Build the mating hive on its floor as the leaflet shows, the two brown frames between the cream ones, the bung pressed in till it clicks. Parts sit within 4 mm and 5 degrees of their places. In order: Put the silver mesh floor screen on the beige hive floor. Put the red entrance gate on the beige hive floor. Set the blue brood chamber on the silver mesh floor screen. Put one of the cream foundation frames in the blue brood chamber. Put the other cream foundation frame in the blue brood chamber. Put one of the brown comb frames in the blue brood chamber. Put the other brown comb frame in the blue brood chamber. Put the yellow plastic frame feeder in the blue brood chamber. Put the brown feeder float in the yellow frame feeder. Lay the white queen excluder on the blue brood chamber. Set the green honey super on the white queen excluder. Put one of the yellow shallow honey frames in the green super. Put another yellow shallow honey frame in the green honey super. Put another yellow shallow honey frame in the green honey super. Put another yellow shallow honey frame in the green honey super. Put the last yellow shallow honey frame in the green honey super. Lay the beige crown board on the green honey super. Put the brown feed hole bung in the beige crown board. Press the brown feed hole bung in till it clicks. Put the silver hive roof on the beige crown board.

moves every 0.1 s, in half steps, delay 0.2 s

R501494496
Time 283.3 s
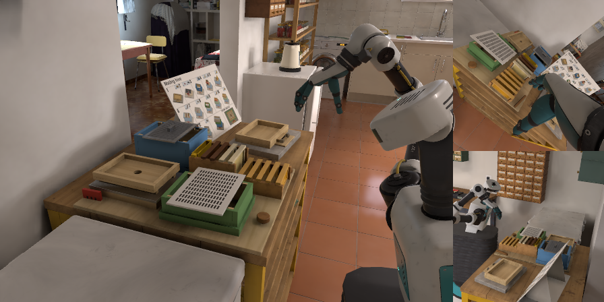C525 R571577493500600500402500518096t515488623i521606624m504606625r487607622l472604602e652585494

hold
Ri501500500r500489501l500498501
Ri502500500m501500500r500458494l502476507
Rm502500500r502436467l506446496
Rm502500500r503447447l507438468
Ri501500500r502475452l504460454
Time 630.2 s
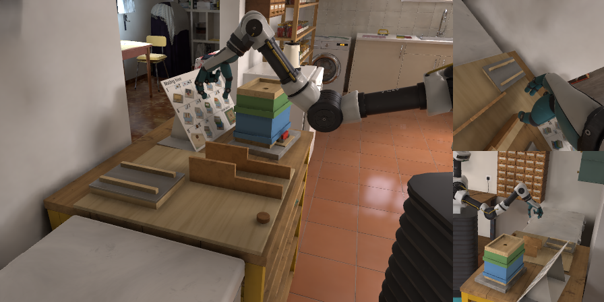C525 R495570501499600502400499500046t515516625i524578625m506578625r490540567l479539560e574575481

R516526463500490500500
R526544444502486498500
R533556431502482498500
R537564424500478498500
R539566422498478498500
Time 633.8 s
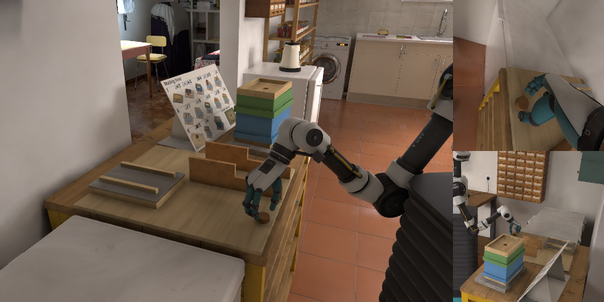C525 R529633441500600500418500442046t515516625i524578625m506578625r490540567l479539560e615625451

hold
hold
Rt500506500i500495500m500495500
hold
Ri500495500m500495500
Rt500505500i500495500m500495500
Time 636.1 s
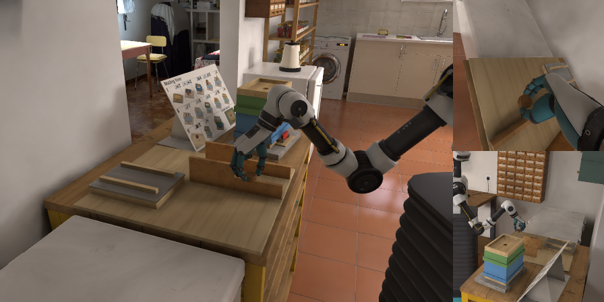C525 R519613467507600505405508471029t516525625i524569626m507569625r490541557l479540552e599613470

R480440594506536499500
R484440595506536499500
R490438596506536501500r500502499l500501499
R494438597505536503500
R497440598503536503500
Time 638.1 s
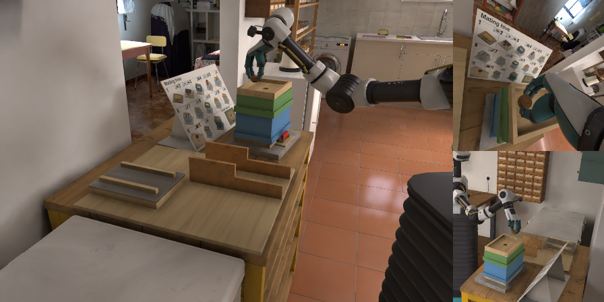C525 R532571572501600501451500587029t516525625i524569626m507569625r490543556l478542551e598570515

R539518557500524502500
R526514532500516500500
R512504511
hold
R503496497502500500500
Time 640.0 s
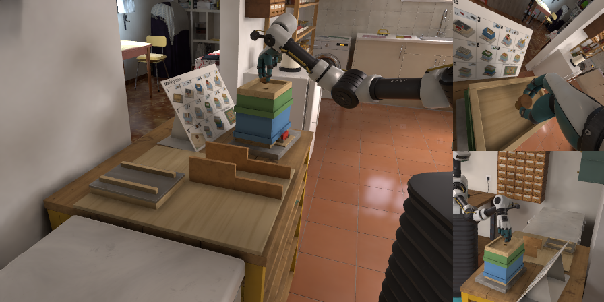C525 R541576585506600502469500595029t516525625i524569626m507569625r490543556l478542551e600568517

R501510494507500479500
R503506495505498485500
R505506497
R503506497501500496500
R501506496
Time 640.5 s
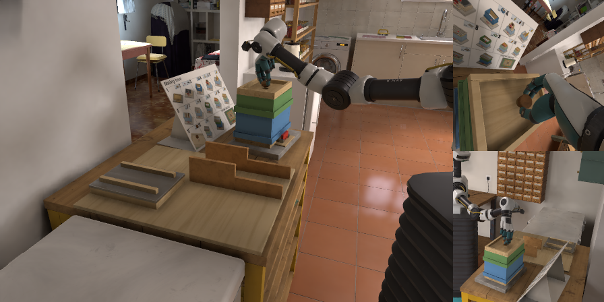C525 R541579585522597506468501595029t516525625i524569626m507569625r490543556l478542551e593568511

R499500496
R499498496
R501496496500500502500
R505498497497500512500
R510498500494500519500
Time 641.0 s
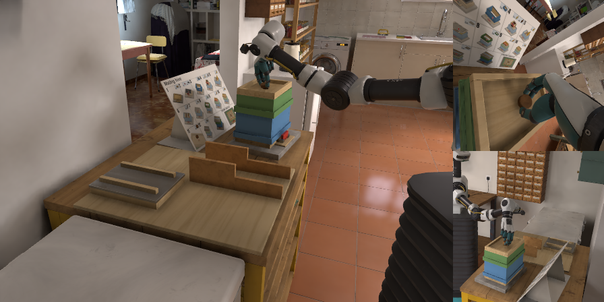C525 R540581584522597506468502595029t516525625i524569626m507569625r490543556l478542551e592568511

R514498501493500523500
R512498501493500525500
R510498500493500521500
R509496498495500515500
R505496497496500507500
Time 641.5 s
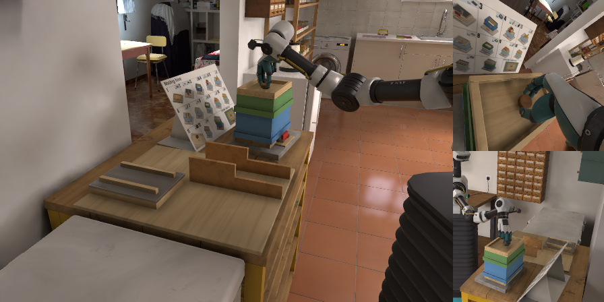C525 R542582585505600501468501595029t516525625i524569626m507569625r490543556l478542551e606571520

hold
R503498497
hold
R505496497
hold
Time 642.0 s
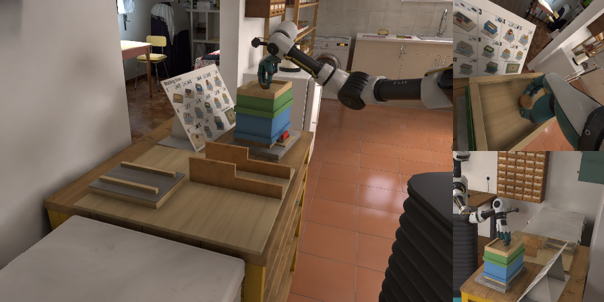C525 R542582585502600499468501595029t516525625i524569626m507569625r490543556l478542551e609571522

hold
hold
Rt500517495i498490497
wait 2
R503496495
R501496494
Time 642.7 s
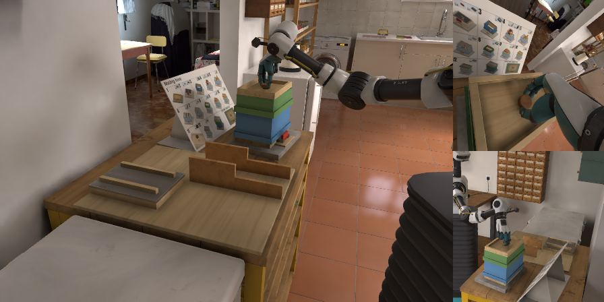C525 R542582585502600499468501595029t516525624i524569625m507569625r490543556l478542551e609571522

R501496494
hold
hold
hold
Rt500509498i499495499m500495498
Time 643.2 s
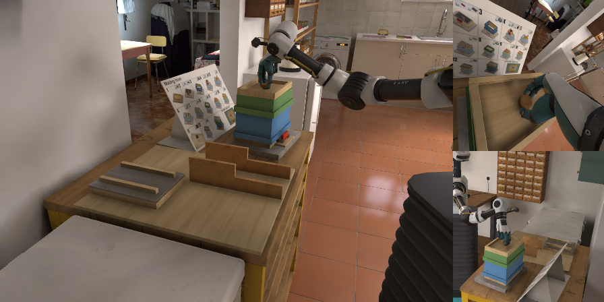C525 R542582585502600499468501595029t515525624i524569625m507569625r490543556l478542551e609571521

Rt501500500i500499500m500499500
Rt500498500i500502500m500502500
Rt500496500i500504500m500504500
Rt500495500i500506500m500506500r500499502l500499501
Ri500505500r500497503l501498505
Rt500498500i500502500r500498506l500499504
Rr500499504l501498504
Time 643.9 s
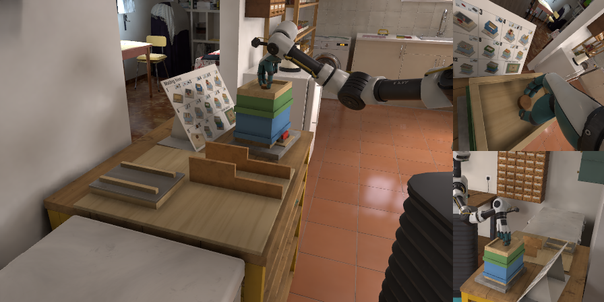C525 R542582584502600499468501595040t515519625i524575625m507575626r490542557l478541552e609571521

R503492497l500499504
R505486497r500500502l501499504
R504482499500500502500r500500502
R505482503502500502500r500500502
R505486503502500502500r500500502l500500501
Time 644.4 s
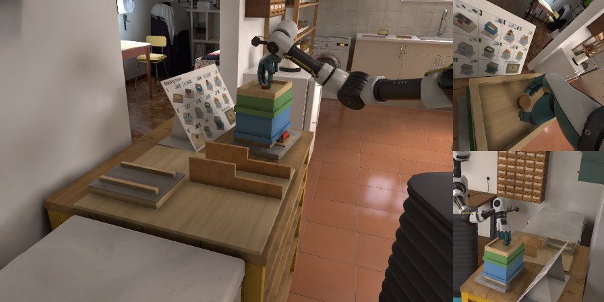C525 R542580585501600499468501595041t515518624i524575625m507575626r490541563l479539559e608570521

Rr500500502
R503494497r500500502
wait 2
Rt500505500i500495500m500494500
hold
Rt500505500i500495500m500494500
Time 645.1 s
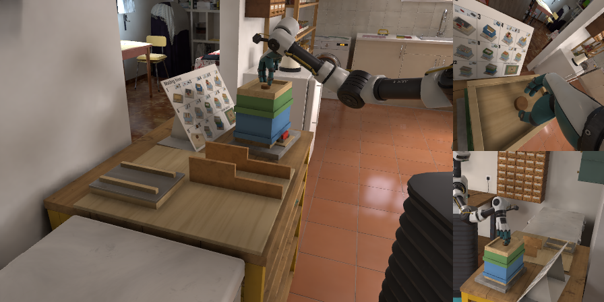C525 R542578585500600500468500595040t515519625i524574625m507575626r490541566l478539559e608570521

Rt500504500i500495500m500494500
Rt500504500i500495500m500494500
Rt500504500i500495500m500494500
Rt499505500i500495500m500494500
Rt499505500i500495500m500494500
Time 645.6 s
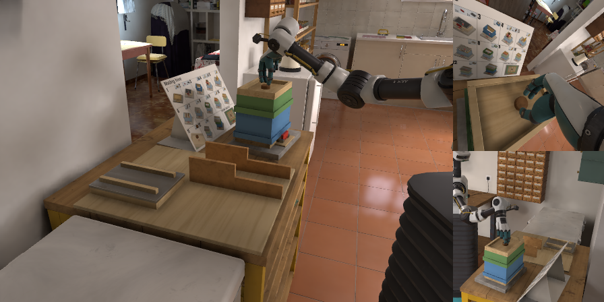C525 R542578585500600500468500595025t516526625i524566625m506565626r490541566l478539559e608570521

Rt500505500i500495500m500494500
Rt500505500i500495500m500494500
Rt500505500i500495500m500494500
Rt500505500i500495500m500494500
Rt500505500i500495500m500495499
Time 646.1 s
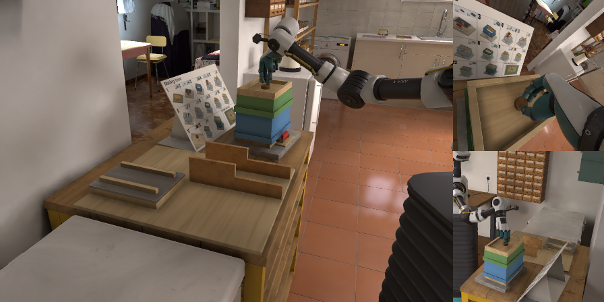C525 R542578585500600500468500595010t515533625i524559625m507556626r490541566l478539559e608570521

Rt500505500i500495500
Rt500505500i500495500
R503502497t500506500
R503506497t500505498i499497499m500498499
R503508497t501511496i498495498m499495498r500500498l501501498
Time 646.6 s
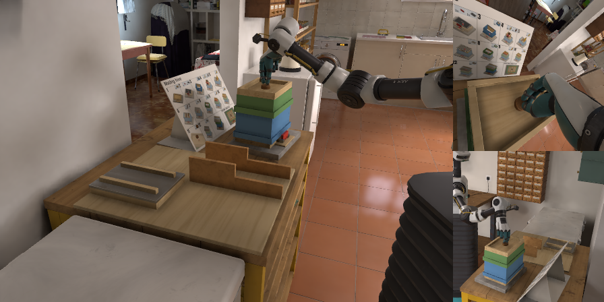C525 R542579585500600500468500595000t515540625i524551626m507551625r490541566l478539559e608570522

R503510497t501515494i498493497m499493497r500500497
R502514498t502517493i498492497m499492496l501500497
R502518500r500500497l500500498
R502522500r500500497l500500498
R500528500l500500498
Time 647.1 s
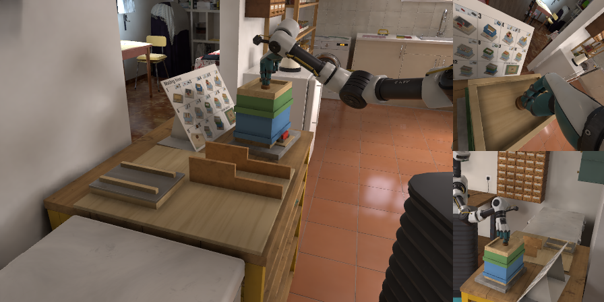C525 R542580585499600500468499595000t516543624i524550625m506549625r490541563l479540557e610570522

R500532500r500500497l501501498
R500536500l501501498
R498500502500500500500
R498500502498500498500r500501498l500500498
hold
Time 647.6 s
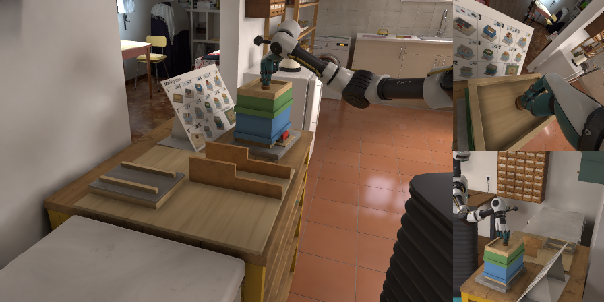C525 R542580585498600501468498595000t516543624i524549625m506549624r490541559l479541554e611570523

Rr500501498l500500498
Rl500501499
Rr499501499
Rl500501499
R503494495498500498500r499501499
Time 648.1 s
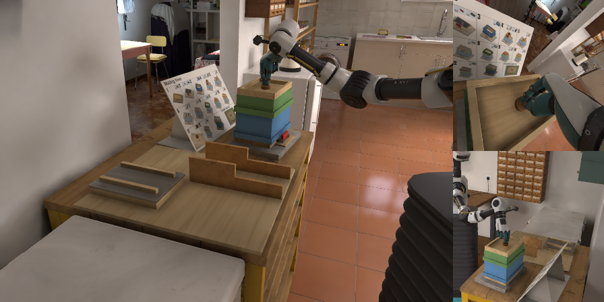C525 R542580586499600501468499595000t515543624i524549625m506549624r490542557l479541551e611570523

R503482495r500501499
R503472497
R503466497
R503474495
R505484497
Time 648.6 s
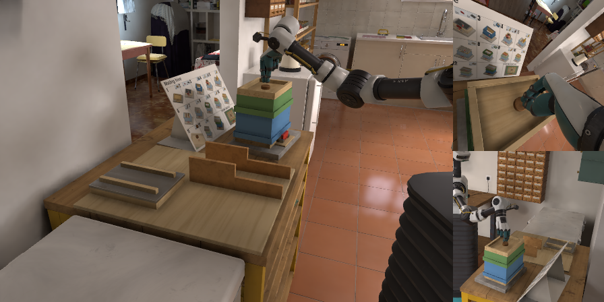C525 R542576585500600500468500595000t515543624i524549625m506549624r490543556l478542551e607569521

hold
hold
R503498497t501511496i498495498m499496498r500501499l500501499
Rt500502500i499499500m500499500
Rt500502499m499500500r500500501l500500501
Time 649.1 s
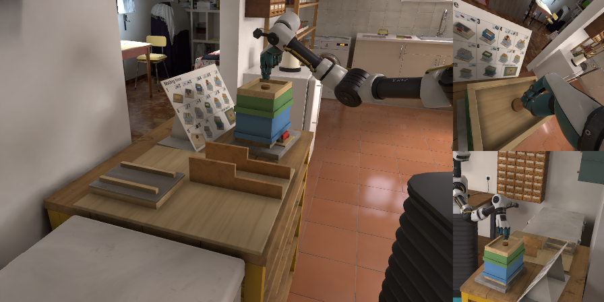C525 R542574585500600500468500595000t515543624i524549625m506549625r490543555l478542550e606568520

Ri500499499r500499503l501498503
R503496497t501502499i500499499m499500500r500498505l501498504
Rt501503499i500499499l501498504
hold
Ri499499500m500499499
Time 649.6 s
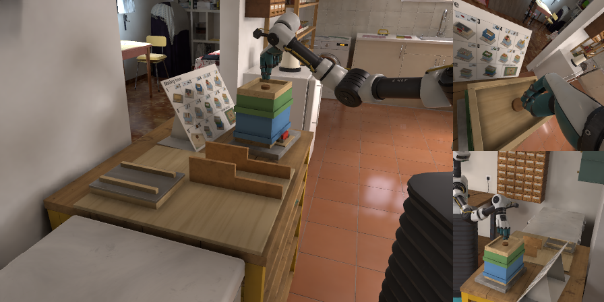C525 R542574585500600500468500595000t515542624i524551625m505550625r490542559l479540554e606568520

Rt500492502i502512503m501505501r500500502
Rt499469503i504538502m502529503r499499515l502498506
Rt503438494i502563492m501559497r497520545l500504531
Rt499434484i497567480m499566487r494564551l495537549
Rt499451481i495545479m497551482r496584530l487576530
Rt497475484i495519487r500567504l488578503
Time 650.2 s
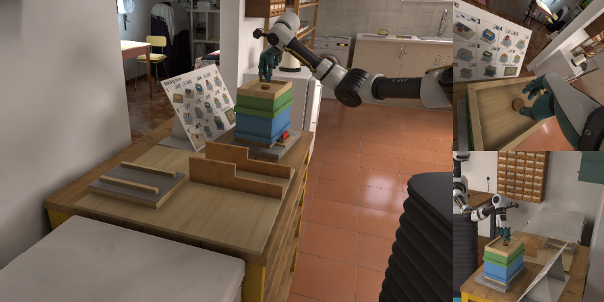C525 R542574585500600500468500595077t517501626i528598625m507590627r489545591l483539573e606568520

Rt500491492i497506494l498553480
Rm500505496r502513494l501518487
R501496496500498500500t501503503i499495504m500495504r501500502l504500501
R492492490500492500500t500510508i500490508m500495504r500499503l503499501
R482488480500484500500i500492506r500496504l502496504
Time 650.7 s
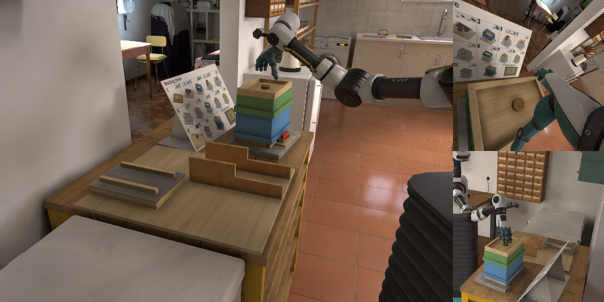C525 R542574585500600500468500595096t515465607i521629608m504628610r488627607l469622588e605568520

R470484469500476500500t500504504i500496504m500495504r500496503l501498502
R463484463500468500500i500498502
R457484460500464500500t500499500
R458486458500462500500t500501500r500499501
R460490459500464500500t500500499i500498501
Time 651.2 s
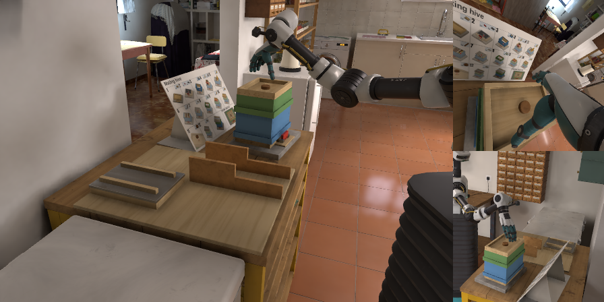C525 R535572579501600500450501587096t515472614i521621615m504620617r488621612l471617592e600567517

R462494457500464500500t500505502i500496502m500498501
R462498457498462500500t500501501i499500500m500501500
R464500458498462500500i500501500m500501500
R468506458498462500500i500502499
R470512459500464500500
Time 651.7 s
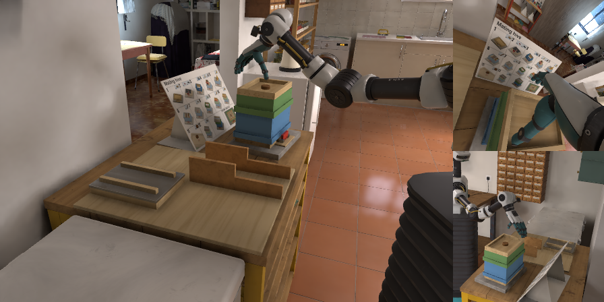C525 R524571569501600499424502565096t515475616i521618616m504619617r488621613l472617592e594566513

R472516459500464498500
R474522460500464498500
R478526460500462498500
R482532461498462500500
R486538462498462500500
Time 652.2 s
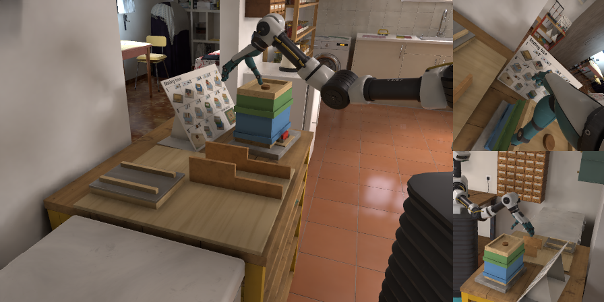C525 R515576559503600500407503537096t515474615i521619616m504620617r488621613l472617592e592568510

R490542463498464498500
R491546463498464498500
R493552466498464500500
R498554469498464500500
R504552472498466500500
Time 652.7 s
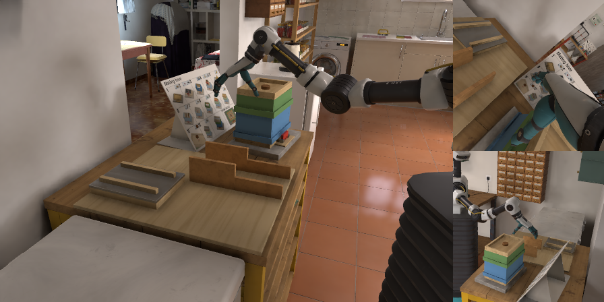C525 R511588550505600500400505504096t515474615i521619616m504620617r488621613l472617592e592572509

R507542479500474500500
R507530485500482500500
R504512491
R503500495
hold
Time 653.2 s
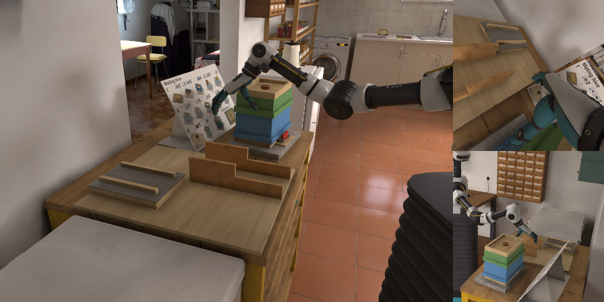C525 R511600545506600501402506481096t515474615i521619616m504620617r488621613l472617592e595575510

hold
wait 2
B500499501
B501495508
B503487520
B505478534
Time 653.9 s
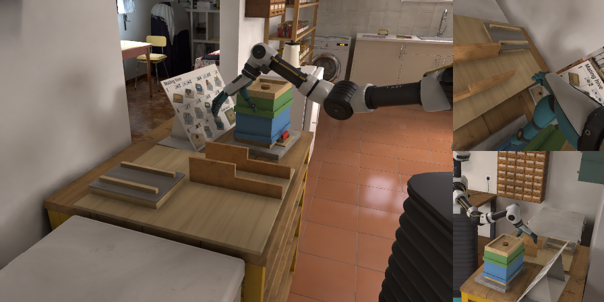C525 R510599544506600501402506480096t515474615i521619616m504620617r488621613l472617592e594575510

B507469546
B509461557
B511455566
B512452572
B513450576
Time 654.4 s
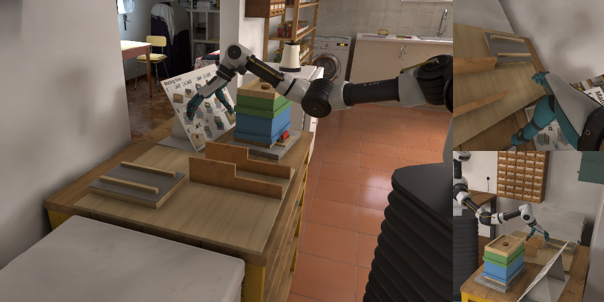C525 R482600534505600501407505463096t515474615i521619616m504620617r488621613l472617592e570575514

B513449578
B513450576
B512453572
R505496497 B511456566
B509463557
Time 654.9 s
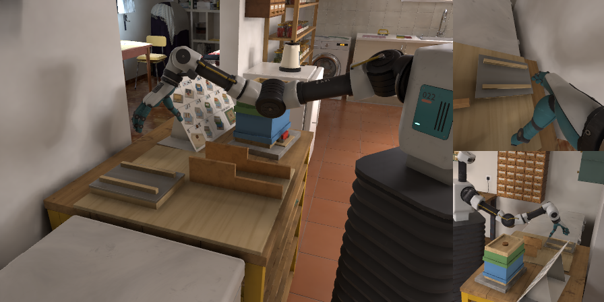C525 R443600506505600503421506439096t515474615i521619616m504620617r488621613l472617592e533575511

B507469547
B505477534
B503486521
hold
hold
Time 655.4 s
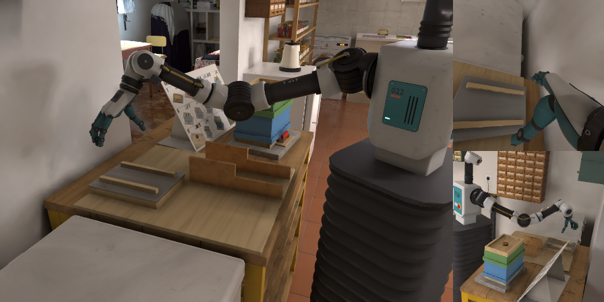C525 R424600486505600504431506428096t515474615i521619616m504620617r488621613l472617592e514576506

hold
hold
hold
hold
hold
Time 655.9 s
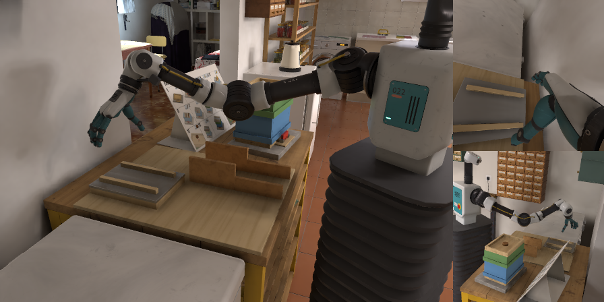C525 R425600486504600504431506427096t515474615i521619616m504620617r488621613l472617592e513575505

hold
hold
hold
R511510498500492502500
R517528496498484502500
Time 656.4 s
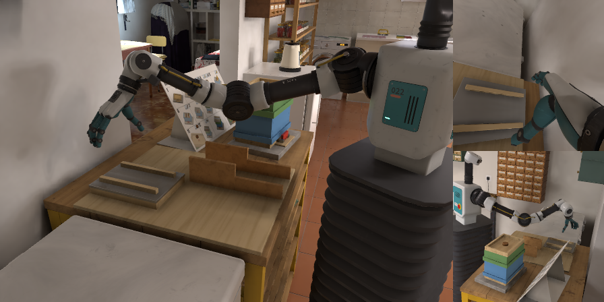C525 R425600486504600504431506428096t515474615i521619616m504620617r488621613l472617592e513575505

R528548494496474501500
R534558493495468503500
R540564494495464505500
R541562492493464505500
R534552495495470503500
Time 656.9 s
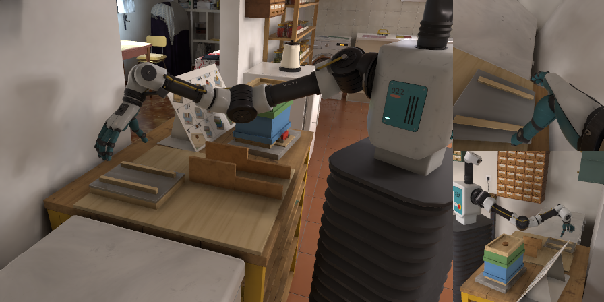C525 R431612484501600502450502414096t515474615i521619616m504620617r488621613l472617592e518581513

R526536495495480503500
R517516497498490502500
hold
R504496499
hold
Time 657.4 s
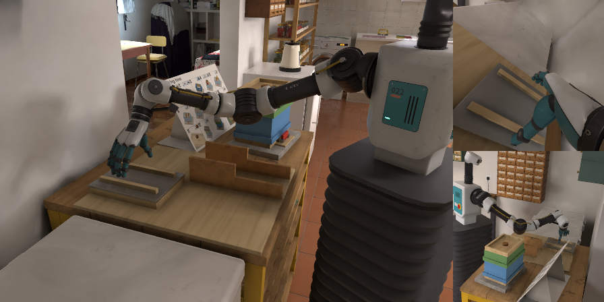C525 R436621483499600499464499407096t515474615i521619616m504620617r488621613l472617592e521584517

hold
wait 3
R502510500
R502524500
R502530500
R504526501
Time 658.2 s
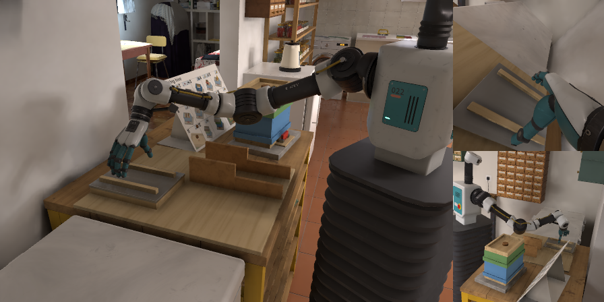C525 R436623483499600499464499407096t515474615i521619616m504620617r488621613l472617592e521585516

R504522501
R504518499
R504510499
hold
hold
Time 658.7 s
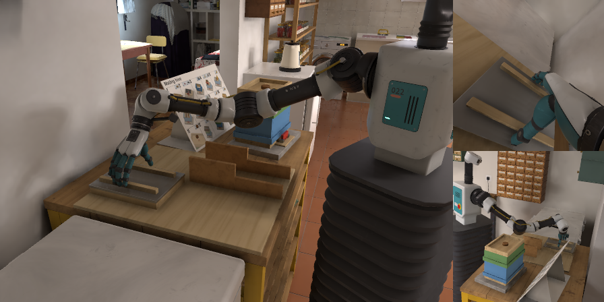C525 R436630483499600499464499407096t515474615i521619616m504620617r488621613l472617592e521586515

hold
hold
hold
R504496501
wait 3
Rt500505503i500495504m500494504r500495504l500495504
hold
Ri500494504m500494504r500494504l500496504
Ri500492504m500494503r500493504l500496504
Ri500497501m500494503r500493503l500494504
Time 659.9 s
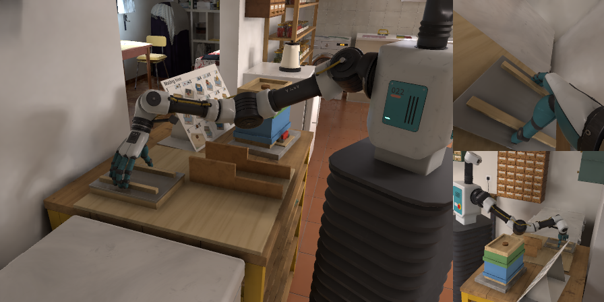C525 R436630483499600499464499407096t515478618i521616619m504615621r488616617l472613596e521586515

R504496501t500499499i500497501m500499500r500493504l500493505
Rt500508502i500494502m500499500r500499500
Rt500518505i500490504m500497500r500499500
Rt500524506i500486504m500493501r500496501
Rt500521505m500492501r500496501
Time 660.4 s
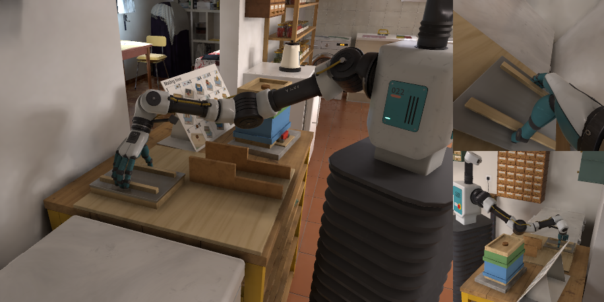C525 R436630483499600499464498407096t516480618i521612620m504612622r488612619l472604602e521586515

R502488498t499521505i499483506m500490502l500499500
R502474498
R500448498500504500500
R496424499500508500500i500483505
R490404500502518500500
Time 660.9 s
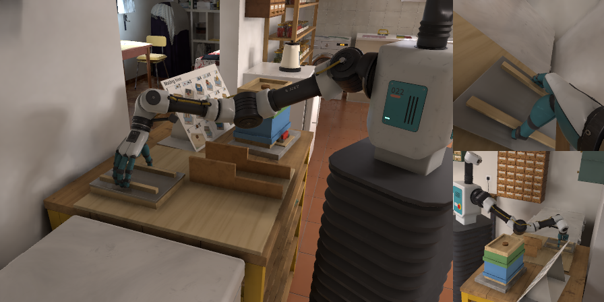C525 R435628483500600499464499407096t516482620i521613621m504612622r488612619l473600604e521585516

R484396499502526500500
R483390494502532500500
R485390495502536500500t497520504m501490502l499504498
R487390493502536500500
R493392494502536500500
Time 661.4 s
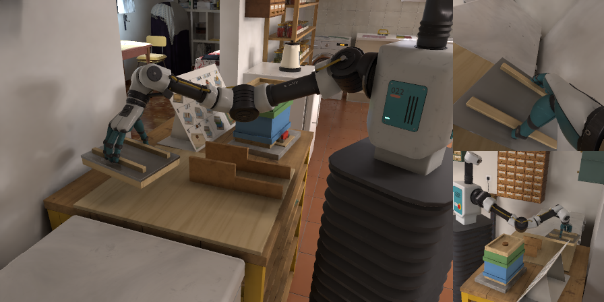C525 R431604483500600500446500416096t517482620i521613620m504612622r488612619l473600605e517579514

R497394495502536500500
R500394500500538502500
R502398502500536502500
R505404503498534502500t496520504m501489502r501496501
R507416504498530502500
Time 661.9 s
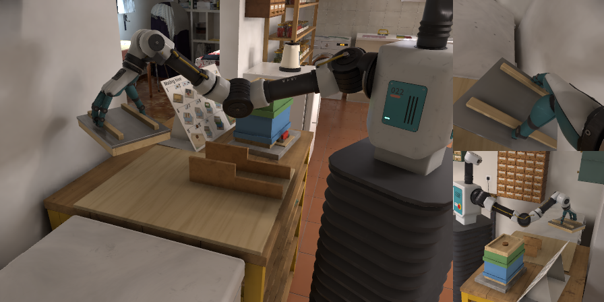C525 R429578482500600501421500438096t516482620i521613620m504612622r488613619l472604603e512572506

R509434504498524502500
R507456504500514502500
hold
hold
R504496499500500500500
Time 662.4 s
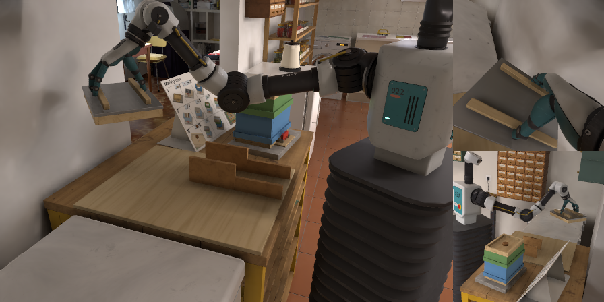C525 R429562483499600499410499456096t515482620i522613621m504612622r488613618l472604603e510567501

Rt498519504m500489502
hold
hold
B499501498
B498503490
B495507479
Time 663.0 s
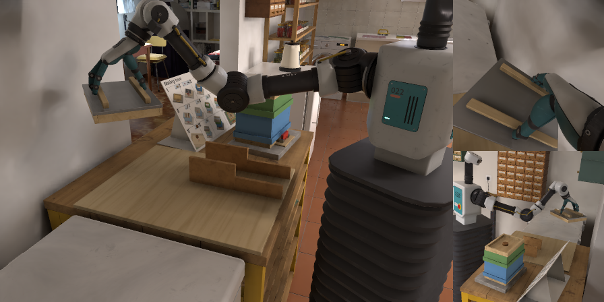C525 R429562483499600500410499456096t515482620i522613621m504612622r488613618l472604603e510567501

B493511468
Rt499519504i499484505r500496502 B490515458
B488518449
B486521440
Rt499518504m500488502r500494502 B485524432
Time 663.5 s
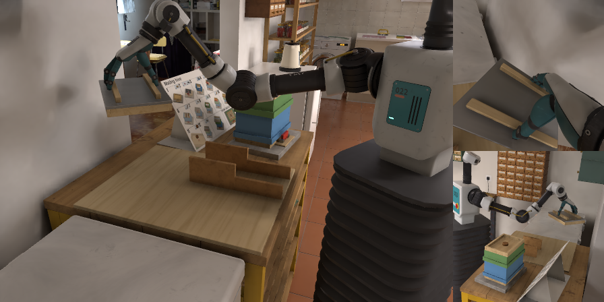C525 R439562502499600500406499466096t515482620i521613621m504612622r488613619l472604603e524567512

B484526427
B483528423
B483529419
B483529418
B482529419
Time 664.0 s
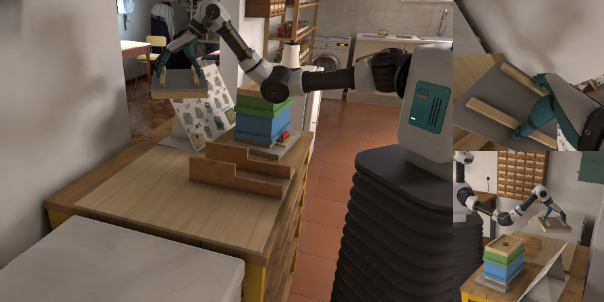C525 R472563542499600500400499491096t516482620i521613621m504612623r488612619l472604603e557567531

B482528420
B483527424
B485525429
B486523435
B487520443
